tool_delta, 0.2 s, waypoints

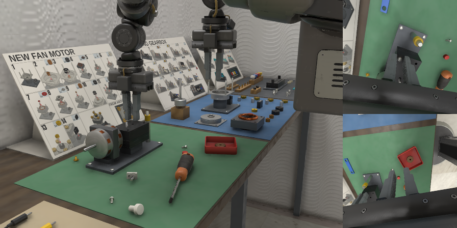R 114 148 943, 0 100 0, 92 0 -40, 18. L -108 252 904, 0 100 0, 93 0 -38, 14. Base. Camera 345, 0 26 96, 100 1 0

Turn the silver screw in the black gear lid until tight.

R500500500 L499500500500500435500 B500500500
